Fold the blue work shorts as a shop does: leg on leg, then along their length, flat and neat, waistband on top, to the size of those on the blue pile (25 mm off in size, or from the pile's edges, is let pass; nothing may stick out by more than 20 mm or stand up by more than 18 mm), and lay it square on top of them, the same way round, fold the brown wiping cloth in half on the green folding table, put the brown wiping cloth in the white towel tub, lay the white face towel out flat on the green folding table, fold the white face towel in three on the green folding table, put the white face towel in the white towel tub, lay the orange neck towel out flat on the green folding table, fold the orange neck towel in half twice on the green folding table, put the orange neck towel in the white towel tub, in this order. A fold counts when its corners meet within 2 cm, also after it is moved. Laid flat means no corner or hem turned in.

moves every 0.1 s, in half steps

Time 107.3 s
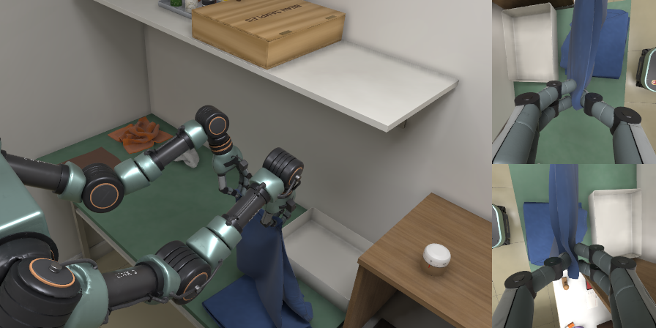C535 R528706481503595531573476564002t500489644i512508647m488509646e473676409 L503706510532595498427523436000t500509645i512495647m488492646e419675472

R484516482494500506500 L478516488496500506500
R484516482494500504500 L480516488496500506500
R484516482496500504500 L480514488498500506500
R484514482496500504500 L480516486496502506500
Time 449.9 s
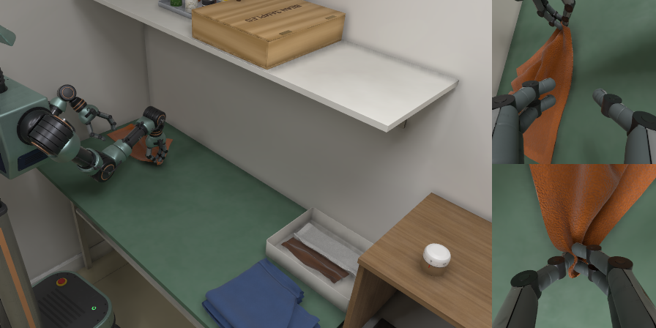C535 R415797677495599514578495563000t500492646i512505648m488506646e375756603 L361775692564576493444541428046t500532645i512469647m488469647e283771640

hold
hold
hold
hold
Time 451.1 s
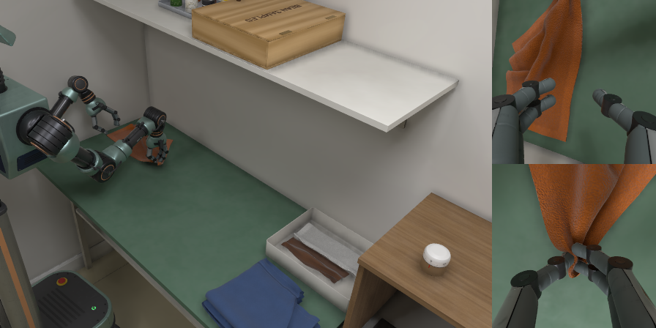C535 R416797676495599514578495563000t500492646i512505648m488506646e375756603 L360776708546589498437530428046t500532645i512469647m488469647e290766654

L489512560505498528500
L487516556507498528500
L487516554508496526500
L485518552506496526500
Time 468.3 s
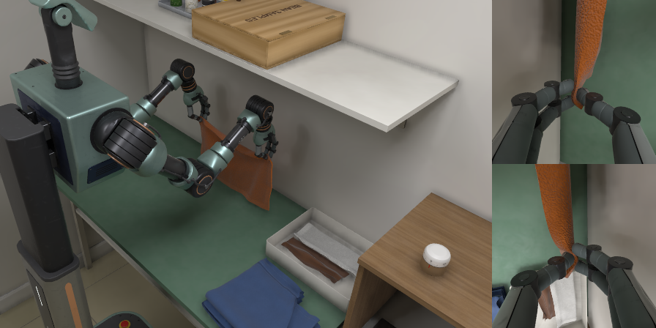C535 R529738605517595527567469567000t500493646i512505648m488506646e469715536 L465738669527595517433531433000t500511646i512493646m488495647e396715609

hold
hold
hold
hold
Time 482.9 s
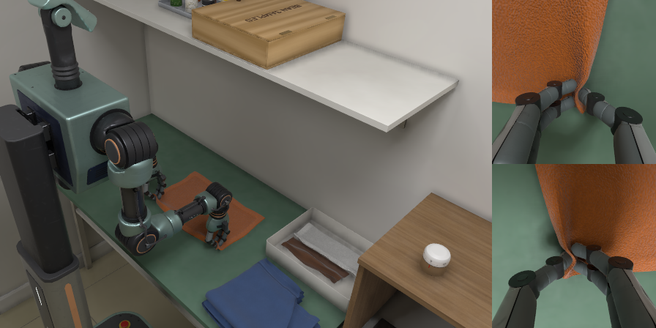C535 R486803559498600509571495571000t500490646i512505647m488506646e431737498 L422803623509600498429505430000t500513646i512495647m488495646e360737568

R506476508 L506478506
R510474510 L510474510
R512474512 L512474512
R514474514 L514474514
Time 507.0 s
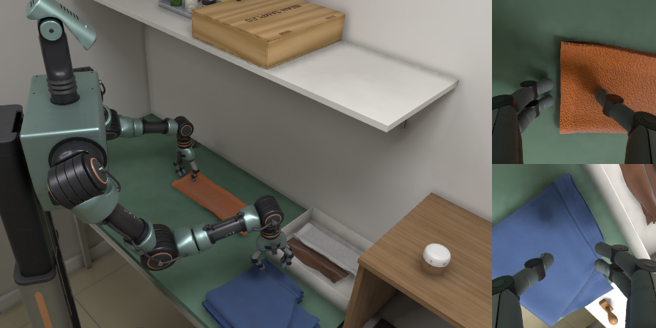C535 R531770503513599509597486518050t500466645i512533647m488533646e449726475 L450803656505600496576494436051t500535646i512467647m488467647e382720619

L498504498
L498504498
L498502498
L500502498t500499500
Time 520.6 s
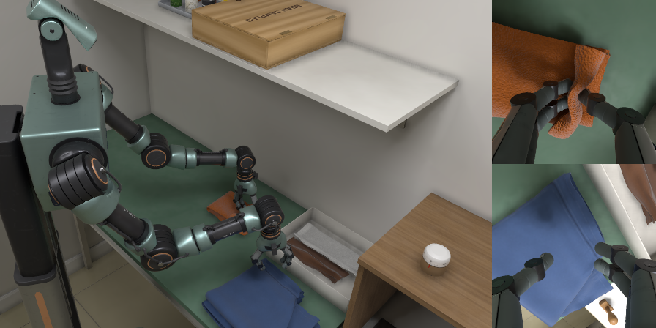C535 R532770503513599509597486518050t500466645i512533647m488533646e449726475 L513795594507600496582492443005t500513645i512491647m488490647e432720579

hold
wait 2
L498496498m500515493
L500496496t500489495i500509495m500507496
L502496496498500500500t500506499i500491499m500491499
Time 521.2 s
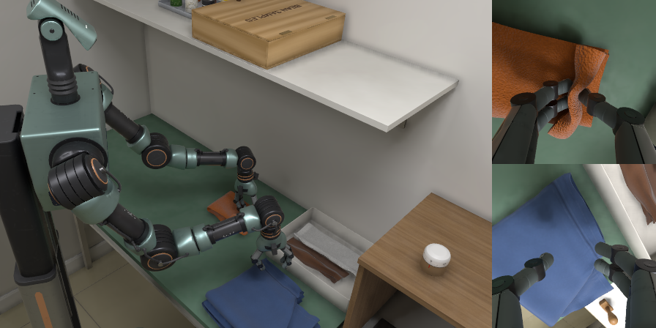C535 R532770503512599509597486518050t500466645i512533647m488533646e449726475 L513796594507600496582492443005t500513645i512491647m488490647e433719579

L502496496t500519500i500478499m500479500
Lt500522501i500476500m500477501
L500498496t500518501i500481500m500482501
L500498496t500507500i500492500m500492500
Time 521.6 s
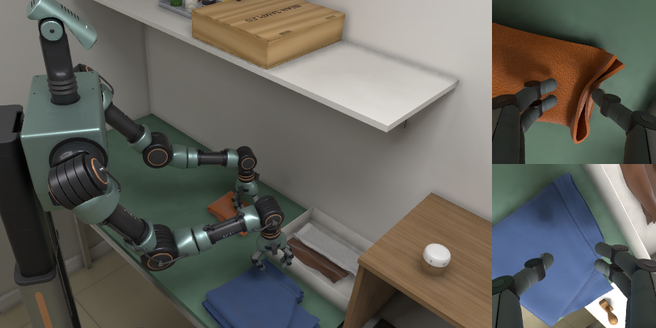C535 R532770503512599509597486518050t500466645i512533647m488533646e449726475 L514795594507600495582491443047t500533645i512469647m488469647e434719579

L500496494
L500496494
L502496496
hold
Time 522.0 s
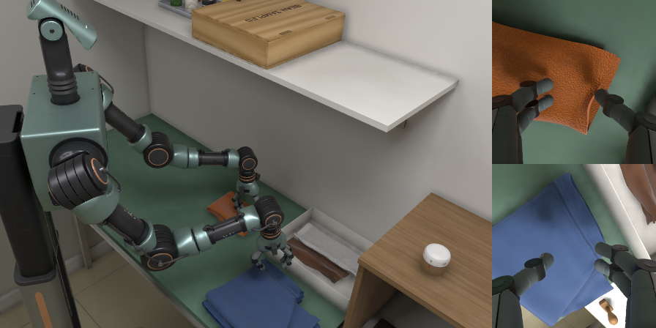C535 R532770503512599509597486518050t500466645i512533647m488533646e449726475 L514795593507600495582491443051t500534645i512467647m488467647e434718579

L500496496
L500496494
L502496494
hold
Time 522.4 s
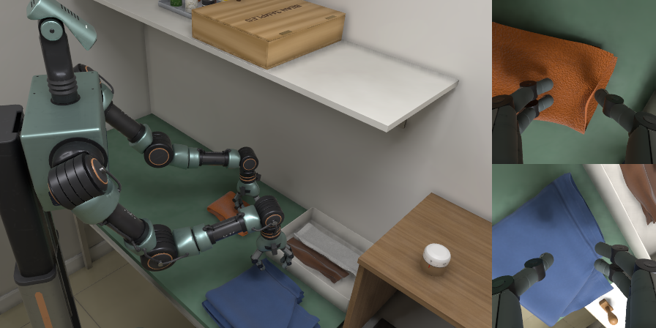C535 R532770503512599509597486518050t500466645i512533647m488533646e449726475 L515795592507600495582491443051t500534645i512467647m488467647e435718578

L500496496
hold
hold
L498498500
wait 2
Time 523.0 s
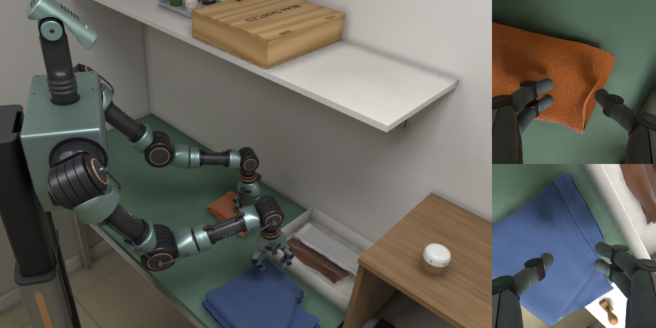C535 R532770503512599509597486518050t500466645i512533647m488533646e449726475 L516795591507600495582491443051t500534645i512467647m488467647e435717578

L498488500498500500500
L496476500496500500500
L496466502492498500500
L496458502488498502500
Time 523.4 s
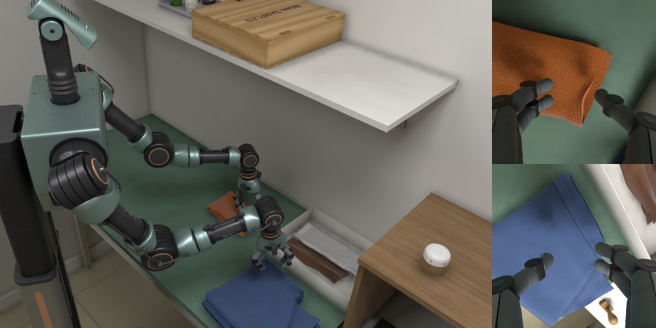C535 R532770503512599509597486518050t500466645i512533647m488533646e449726475 L515791592507599492582490444051t500534645i512467647m488467647e435718579

L496454504484498502500
L494456504480498502500
L492458502478498504500
L492460500478496504500
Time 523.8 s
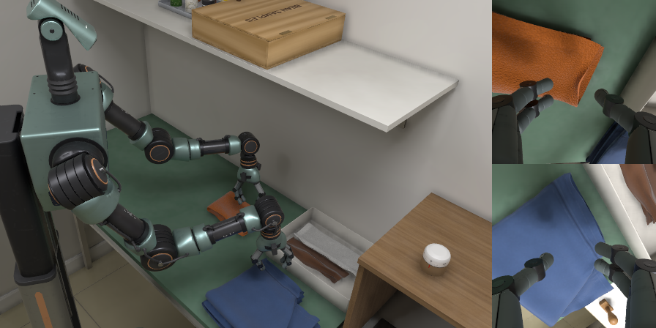C535 R532770503512599509597486518050t500466645i512533647m488533646e449726475 L515782592505597478583484447051t500534645i512467647m488466647e435717584

L492462498478496504500
L490464498478498504500
L488468498478498504500
L486474498478496504500
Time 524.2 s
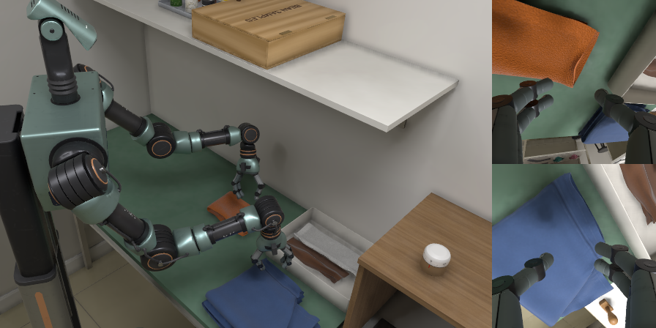C535 R532770503512599509597486518050t500466645i512533647m488533646e449726475 L513774591503593462585478452051t500534645i512467647m488466647e435715589

L486480496480496502500
L488484494482498502500
L490488494486498502500
L492492496490498502500
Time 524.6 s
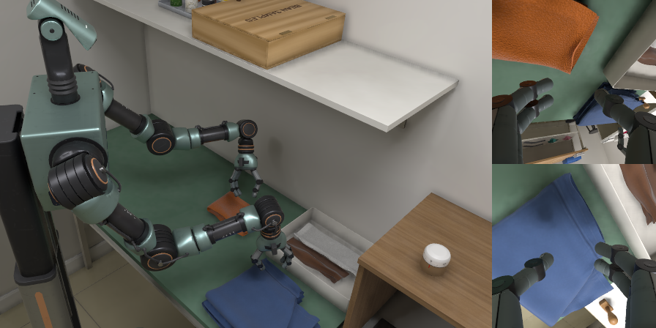C535 R532770503513599509597486518050t500466645i512533647m488533646e449726475 L511771590503587450587473458051t500534645i512467647m488466647e434715593

hold
hold
hold
B500500503
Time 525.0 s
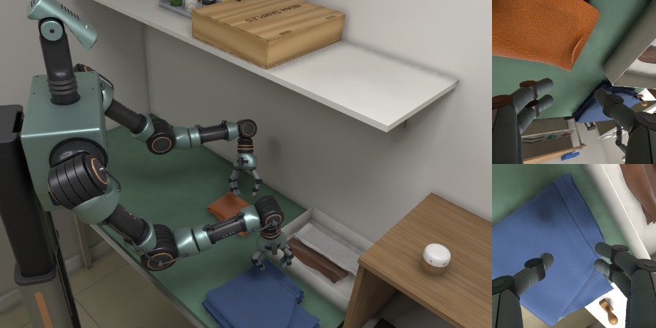C535 R532770503512599509597486518050t500466645i512533647m488533646e449726475 L510771590502586449587473459051t500534645i512467647m488466647e434714593

B501499510
B503497521
B504496533
B505495544
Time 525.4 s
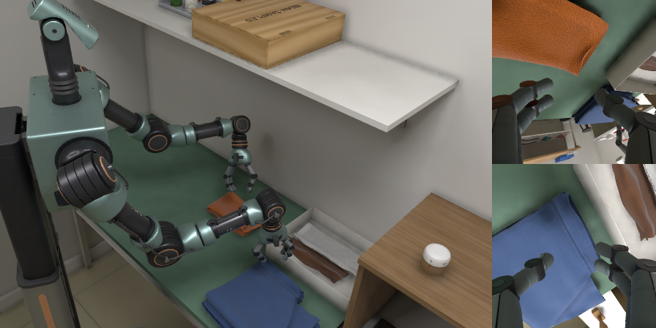C535 R533771514512599510596486526050t500466645i512533647m488533646e452726478 L505771599506586449590473465051t500534645i512467647m488466647e430714595

B506494553
B507492560
B508492567
B509491573
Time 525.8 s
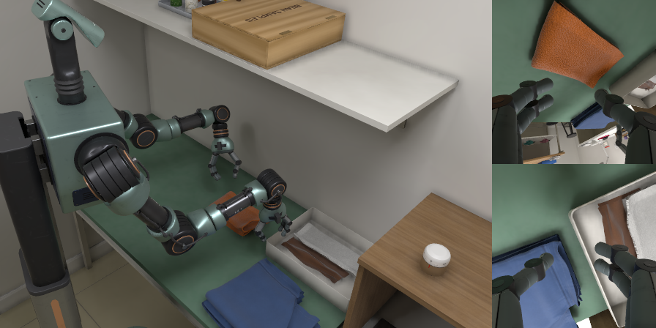C535 R533770540510599512589486543050t500466645i512533647m488533646e460726489 L490771619516586451595473483051t500534645i512467647m488466647e417714600

B509491576
B509491577
B510491578
B510491575
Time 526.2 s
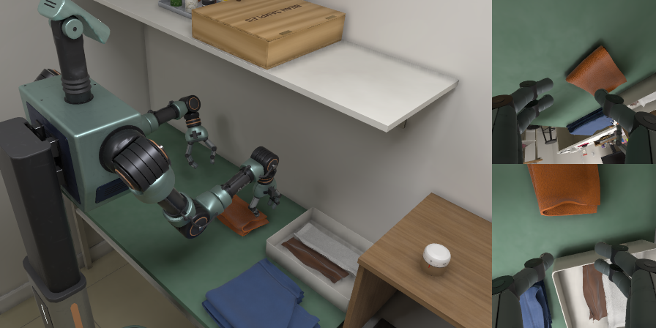C535 R526770572506599514576486563050t500466645i512533647m488533646e467726505 L466771638527586456596473506051t500534645i512467647m488466647e399714604

B509492573
B508493567
B507493561
B506493553
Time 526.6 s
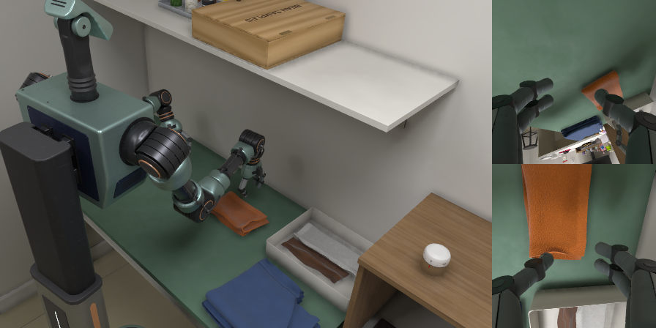C535 R515770598504599515562486577050t500466645i512533647m488533646e470726521 L442771650535586462593473525051t500534645i512467647m488466647e383715603

B505495542
B504496533
B502497522
B501499511
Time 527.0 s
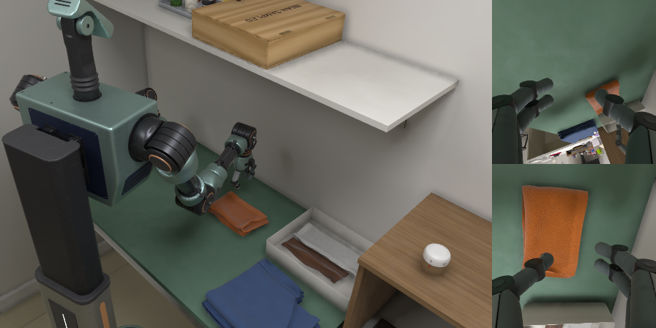C535 R508771607502599515556486582050t500466645i512533647m488533646e470726529 L432771654538586465591473533051t500534645i512467647m488466647e376715601

hold
hold
hold
R502498496498504502500
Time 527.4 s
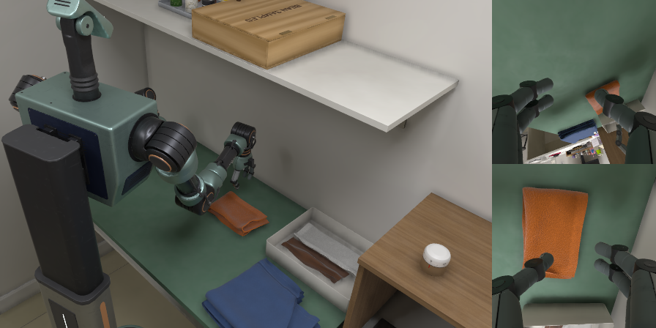C535 R508770608502599515555486582050t500466645i512533647m488533646e470726529 L431771654538586466590473533051t500534645i512467647m488466647e375714601

R504498492496510502500
R506498490494518504500
R506498488494524506500
R508500484492528506500
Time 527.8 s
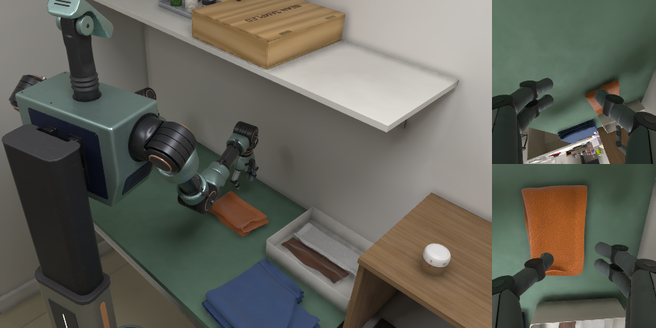C535 R509771606500599510568492573050t500466645i512533647m488533646e472726530 L431771654538586466590473533051t500534645i512467647m488466647e375714601

R510502482490532506500
R512502482488532508500
R512502482488532508500
R510504482490532508500
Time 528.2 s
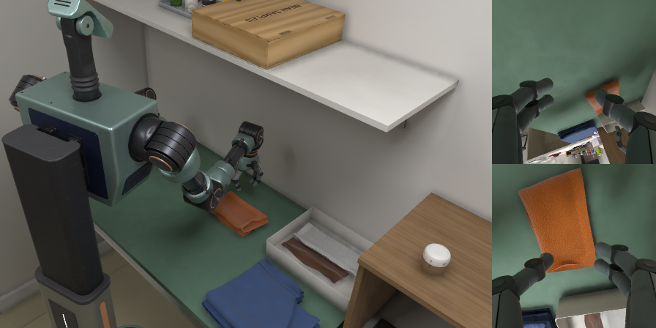C535 R512772602497600502583502555050t500466645i512533647m488533646e476724531 L431771654538586466590473533051t500534645i512467647m488466647e375714601

R510506482490532506500
R510504482488532506500
R510504484490532508500
R510506484490532508500
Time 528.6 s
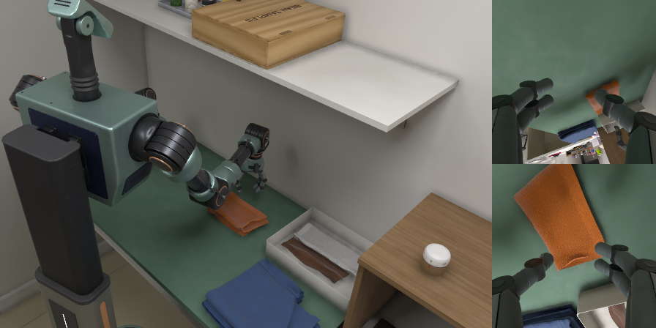C535 R514773599491599495594510532050t500466645i512533647m488533646e480723531 L431771654538586466590473533051t500534645i512467647m488466647e375714601

R510508484488532508500
R510508484490532506500
R512508484490532506500
R510508484490532508500
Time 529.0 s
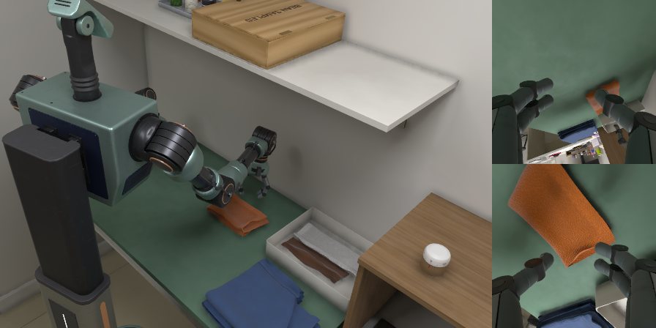C535 R516775596484598490598517508050t500466645i512533647m488533646e485721532 L431771654538586466590473533051t500534645i512467647m488466647e375715601

R510506484490532508500
R512508482494532508500
R512510482500534506500
R512510480504534506500
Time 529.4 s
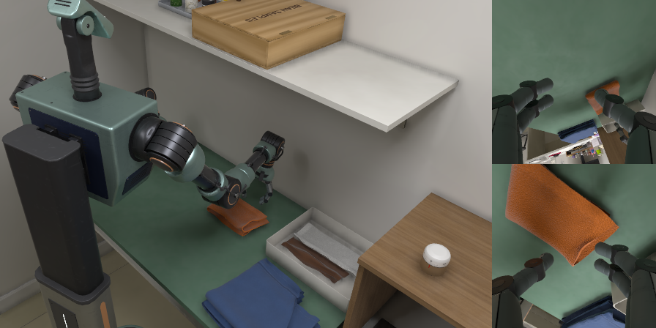C535 R519778592476597492596522482050t500466645i512533647m488533646e490720530 L431771654538586466590473533051t500534645i512467647m488466647e375715601

R510510478508532506500
R512510478510532506500
R512514478510534506500
R512514478510534504500
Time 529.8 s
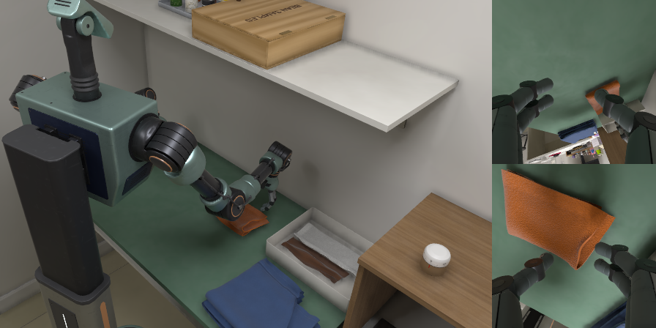C535 R521781588471596506587528461050t500466645i512533647m488533646e493724520 L431771654538586466590473533051t500534645i512467647m488466647e375715601

R512516480510532504500
R510518482510532506500
R508520482510534506500
R506522484510534506500
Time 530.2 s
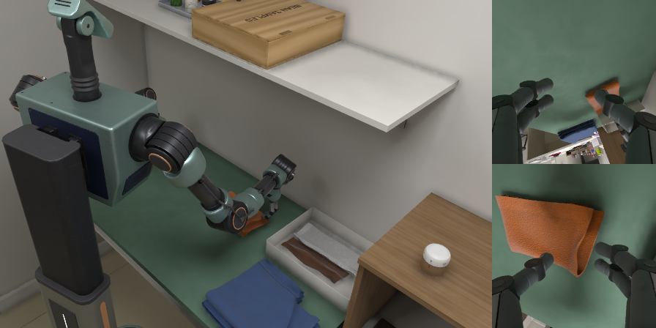C535 R524785585471594520574535443050t500466645i512533647m488533646e495727509 L431771654538586466590473533051t500534645i512467647m488466647e375714601

R504524488510532504500
R504528492508530504500
R500532496506524504500
R498538498506514502500
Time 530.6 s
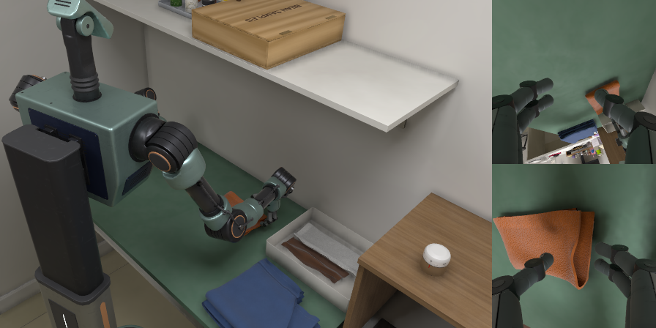C535 R525792584473591530560541431050t500466645i512533647m488533646e494729502 L431771654538586466590473533051t500534645i512467647m488466647e375714601

R498538500504508502500
R498532500
R496522502500502500500
R496512500
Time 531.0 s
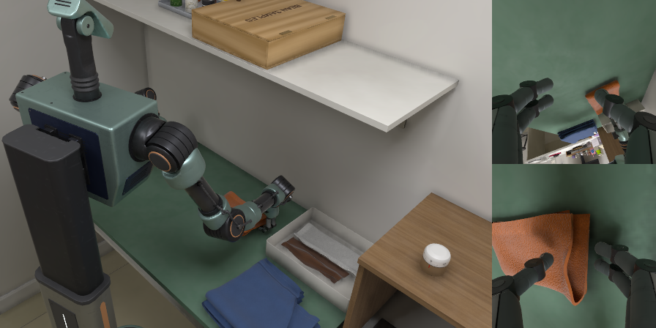C535 R524799585473591532557542430050t500466645i512533647m488533646e493729503 L431771654538586466590473533051t500534645i512467647m488466647e375714601

hold
hold
hold
R498500500
R498504502
